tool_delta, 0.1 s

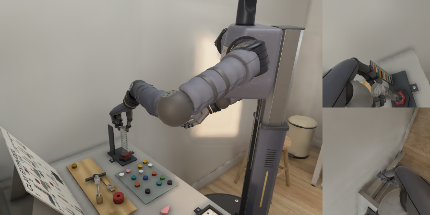R 125 542 1222, -97 -12 -23, -17 95 27, 96, tips 15 -12 123, 21 106 124, 4 106 125, -13 107 122, -28 104 102. L -162 477 935, 0 100 -1, 84 -1 -54, 20, tips 15 -28 125, 23 -63 125, 6 -64 125, -11 -43 56, -22 -42 51. Base. Camera 638, 0 38 93, 100 0 0

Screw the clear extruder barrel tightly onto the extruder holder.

R500500500t500500500 L501500501501501542485t501485496i499507498m500506497r500500500l500500500 B500500500
